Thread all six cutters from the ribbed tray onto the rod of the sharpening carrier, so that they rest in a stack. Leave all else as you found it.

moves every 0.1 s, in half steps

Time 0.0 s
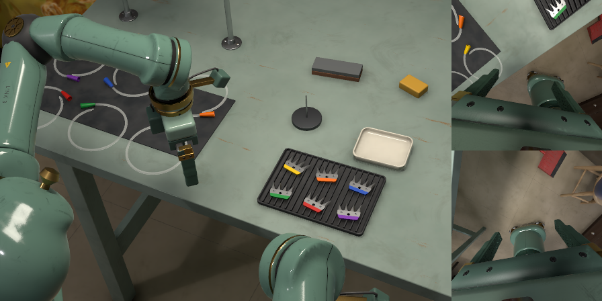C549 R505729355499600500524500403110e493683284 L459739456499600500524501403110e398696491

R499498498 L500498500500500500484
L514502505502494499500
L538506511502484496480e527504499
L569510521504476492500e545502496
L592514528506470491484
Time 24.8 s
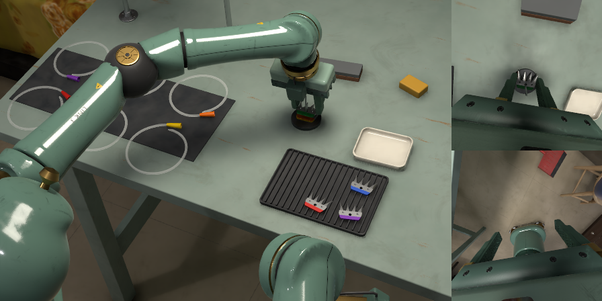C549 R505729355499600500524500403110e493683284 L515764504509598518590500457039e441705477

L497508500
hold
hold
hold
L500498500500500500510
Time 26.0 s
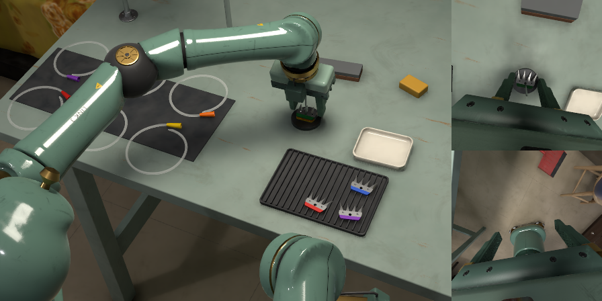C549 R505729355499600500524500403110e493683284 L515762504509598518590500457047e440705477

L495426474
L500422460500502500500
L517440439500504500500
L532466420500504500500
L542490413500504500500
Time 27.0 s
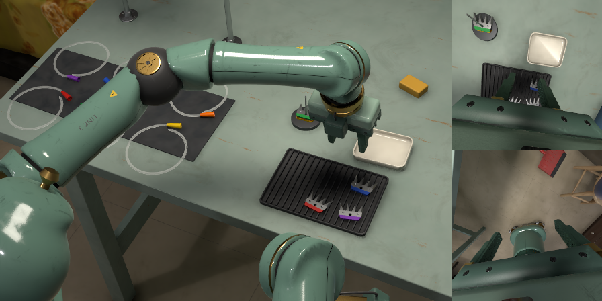C549 R505729355499600500524500403110e493683284 L532751466509598517588500452047e453696463

L535534431500506500500
L527546449
L514546472499504498500
L504534489
L500518500
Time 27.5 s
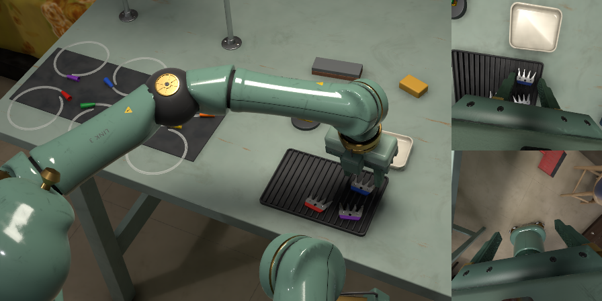C549 R505729355499600500524500403110e493683284 L537761456510598517586500449047e459702456

L500506500
hold
hold
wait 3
L498510501500502500500
L497520502500504500500
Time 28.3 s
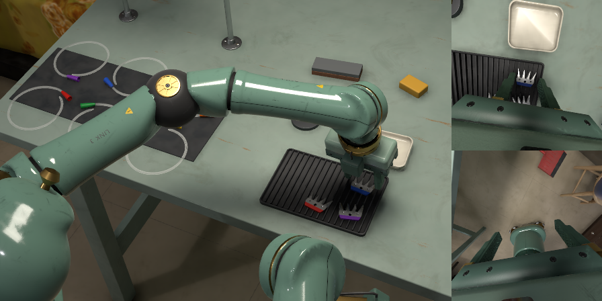C549 R505729355499600500524500403110e493683284 L537763457510598517585500448047e460703456

L497522502501504502500
L499516498
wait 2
L498500501
hold
L498500501500500500486
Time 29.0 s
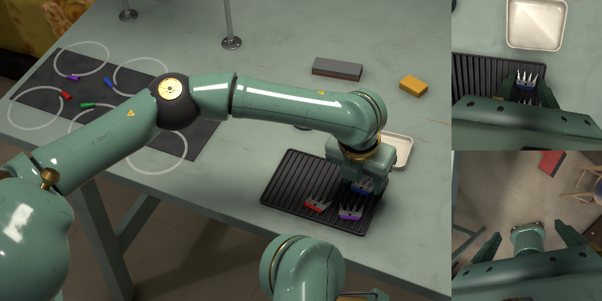C549 R505729355499600500524500403110e493683284 L537766457510598517584501447047e460705456

hold
hold
hold
hold
L500500500500500500493
L500500500500500500504
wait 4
L498480501
L495458504
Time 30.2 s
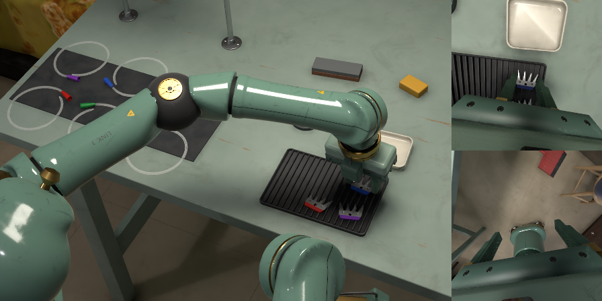C549 R505729355499600500524500403110e493683284 L537765457510598517584501446039e460704456

L487432520499498498500
L479420541499496498500
L468434567500494500500e470468530
L460460586500494500500e463478541
L456480597500496500500
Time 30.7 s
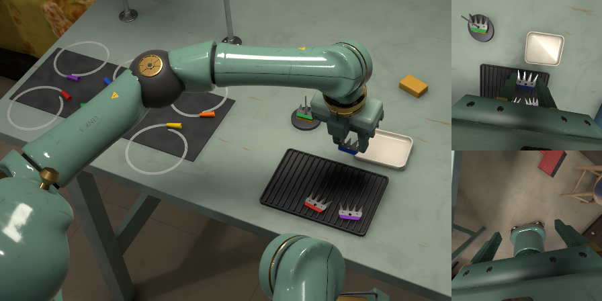C549 R505729355499600500524500403110e493683284 L531750470510598517586500449039e453697463

L454488601500496500500
L454490598501494502500
L454492598501494502500
L458494593500494500500
L463500581502494499500
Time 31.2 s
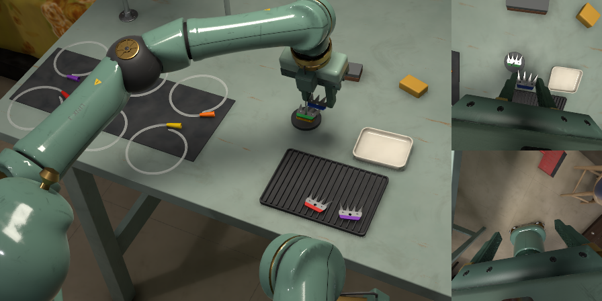C549 R505729355499600500524500403110e493683284 L520748493509598517588500453039e443698474

L472508556
L483514533
L492510516
L498502504500498500500
hold
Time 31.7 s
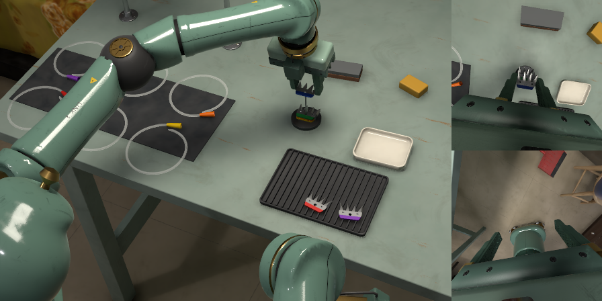C549 R505729355499600500524500403110e493683284 L515750504509598518589500455039e440700476

hold
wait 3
L499502498
L499508498
L497512500
L497510500
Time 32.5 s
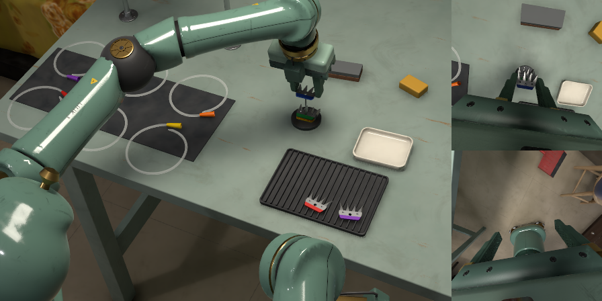C549 R505729355499600500524500403110e493683284 L515752504509598518590500455039e440701476

hold
L500500500
hold
hold
L499516498
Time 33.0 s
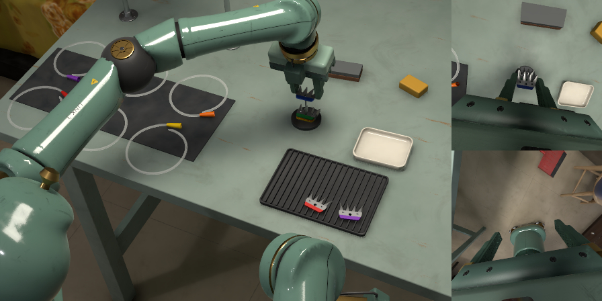C549 R505729355499600500524500403110e493683284 L515753504509598518590500455039e440701477

L497536500e496508505
L498548501
L500546500
L499534498
L497520500
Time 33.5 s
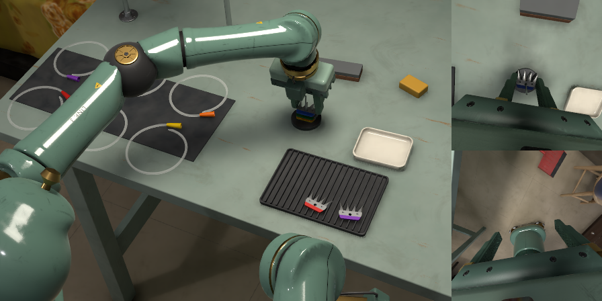C549 R505729355499600500524500403110e493683284 L515763504509598518590500455039e440705478

hold
hold
L499498498
hold
L500498500500500500510
L500498500500500500508
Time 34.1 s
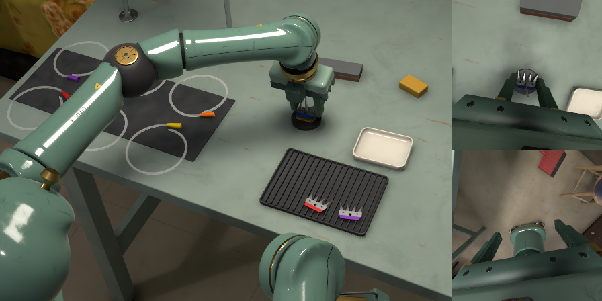C549 R505729355499600500524500403110e493683284 L515764504509598518590500455049e440706478

hold
hold
hold
hold
L492480486
L489464468
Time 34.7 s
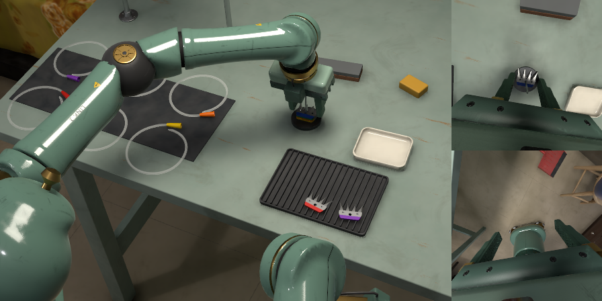C549 R505729355499600500524500403110e493683284 L514762502509598518589500455047e439705478

L490458440500502500500
L494466416500506500500
L499480403500508500500
L501490399500510500500
L503496395498510501500e513476485
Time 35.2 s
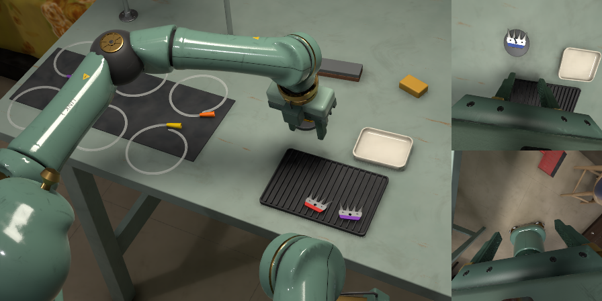C549 R505729355499600500524500403110e493683284 L514756482511598518587500451047e436699479

L503496395498510501500e518478481
L503496395498510501500
L502500398498510501500
L503508405500510500500
L502518420500510500500
